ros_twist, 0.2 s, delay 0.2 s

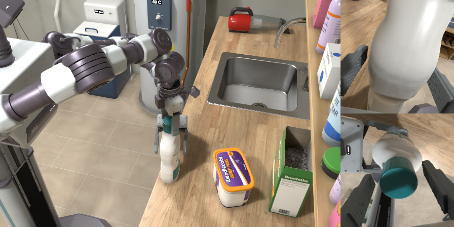R 506 133 1155, 0 -1 -100, 62 -79 1, 76. L 508 130 1033, 20 -93 -30, -98 -20 -1, 90. Camera 734 -656 1925, -21 72 -66, 96 27 -1

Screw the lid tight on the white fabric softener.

right_twist: {linear: {x: -0.017, y: -0.015, z: 0.096}, angular: {x: 0.00, y: 0.00, z: 0.00}}
right_gripper: {position: 0.076}
left_twist: {linear: {x: -0.006, y: 0.017, z: 0.004}, angular: {x: 0.00, y: 0.00, z: 0.00}}
left_gripper: {position: 0.090}
